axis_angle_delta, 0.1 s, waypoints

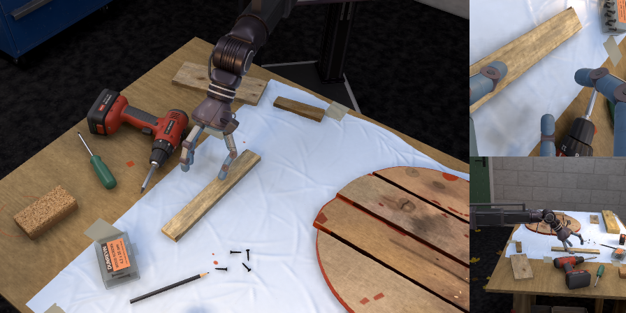R 752 -443 55, 54 -39 -75, -35 -91 23, 77, tips 0 -57 148, 36 21 147, -36 21 147. Camera 1499 -464 918, -66 9 -75, 13 99 0

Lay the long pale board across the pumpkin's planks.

position: 1.7 0.1 0.1; rotation: -0.92 -0.21 0.32 0.3; gripper: 6.8; thumb: 0.0 1.4 -0.1; index: 0.0 0.0 0.0; middle: -0.1 0.1 0.0
